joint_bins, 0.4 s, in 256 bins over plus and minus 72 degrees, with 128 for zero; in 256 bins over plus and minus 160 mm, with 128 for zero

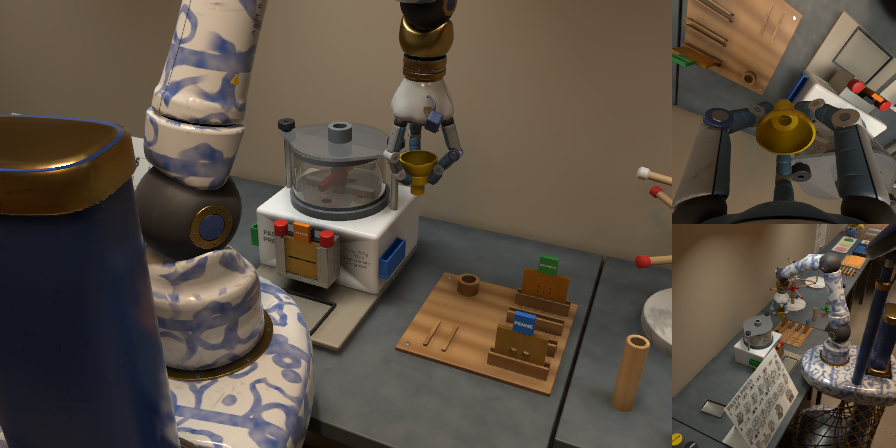R joints 39 14 9 112 -2 54 -106, 403 -207 239, 1 1 -100, 24 97 1, 28, tips 0 -22 145, 19 11 145, -20 11 145. Torso joints 572. Base. Camera -509 -299 654, 85 21 -48, 23 -97 -2

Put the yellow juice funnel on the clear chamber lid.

116 120 135 122 130 142 145 24 128 128 128 128 128 128 128 128 128 128 128 128 128
